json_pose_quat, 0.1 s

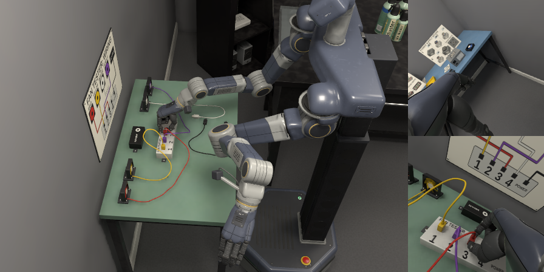R 600 -35 60, 9 21 -97, 100 0 9, 2, tips 17 34 123, 16 58 126, 6 45 63, -11 43 56, -22 42 51. L 325 557 256, 0 -1 -100, -37 -93 1, 96, tips 15 12 123, 21 -106 124, 4 -106 125, -13 -107 122, -28 -104 102. Base. Camera 367 1136 1358, 4 -66 -75, -100 -7 0
{"right": {"position": [0.600, -0.035, 0.060], "rotation": [0.043, -0.700, -0.705, -0.106], "gripper": 0.002, "thumb": [0.017, 0.034, 0.123], "index": [0.016, 0.058, 0.126], "middle": [0.006, 0.045, 0.063], "ring": [-0.011, 0.043, 0.056], "little": [-0.022, 0.042, 0.051]}, "left": {"position": [0.325, 0.557, 0.256], "rotation": [0.003, 0.982, -0.187, -0.001], "gripper": 0.096, "thumb": [0.015, 0.012, 0.123], "index": [0.021, -0.106, 0.124], "middle": [0.004, -0.106, 0.125], "ring": [-0.013, -0.107, 0.122], "little": [-0.028, -0.104, 0.102]}, "base": [0.000, 0.000, 0.000]}

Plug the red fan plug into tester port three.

{"right": {"position": [0.598, -0.036, 0.048], "rotation": [0.041, -0.709, -0.696, -0.106], "gripper": 0.000, "thumb": [0.020, 0.069, 0.106], "index": [0.024, 0.021, 0.105], "little": [-0.021, 0.042, 0.052]}, "left": {"position": [0.326, 0.557, 0.256]}}
